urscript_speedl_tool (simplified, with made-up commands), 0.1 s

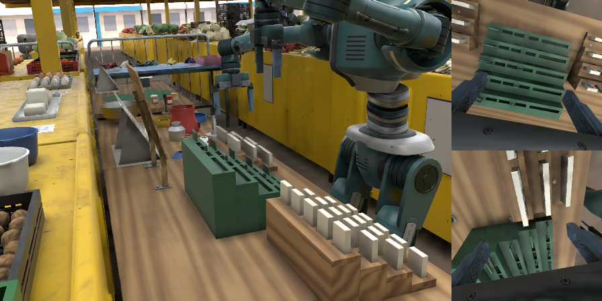R 18 291 1469, 6 97 -22, 93 2 36, 110. L 110 137 1208, 0 100 0, 30 0 -95, 110. Base. Camera 516, -1 29 96, 100 5 0

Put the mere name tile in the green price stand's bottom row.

right: speedl(in_tool([-0.005, -0.015, 0.027, -0.09, 0.10, 0.14]), a=5)
right: rq_move(0)
left: speedl(in_tool([0.000, 0.000, 0.000, 0.00, 0.00, 0.00]), a=5)
left: rq_move(0)
set_base([0.000, 0.000, 0.00])
